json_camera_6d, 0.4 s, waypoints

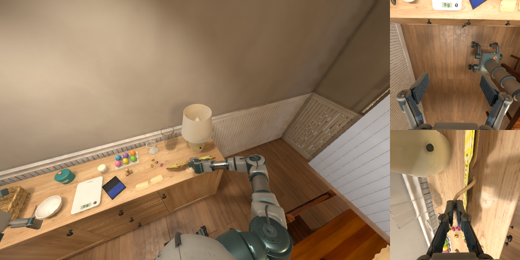R -26 232 1005, -23 3 97, 22 97 3, 5. L -601 351 449, -1 70 71, 94 -24 25, 96. Base. Head -20 45. Camera 1045, 0 -71 -71
{"right": {"position": [-0.026, 0.232, 1.005], "rotation": [0.946, -0.223, 0.234, 0.223, 0.975, 0.027], "gripper": 0.005}, "left": {"position": [-0.601, 0.351, 0.449], "rotation": [-0.344, -0.668, 0.660, 0.939, -0.239, 0.247], "gripper": 0.096}, "base": [0.000, 0.000, 0.000], "head": [-0.350, 0.785]}

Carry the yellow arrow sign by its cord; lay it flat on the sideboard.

{"right": {"position": [-0.018, 0.280, 1.018], "rotation": [0.947, -0.221, 0.233, 0.255, 0.958, -0.129], "gripper": 0.000}, "left": {"position": [-0.601, 0.351, 0.449], "rotation": [-0.344, -0.668, 0.660, 0.939, -0.238, 0.248], "gripper": 0.096}, "base": [0.000, 0.000, 0.000], "head": [-0.350, 0.785]}
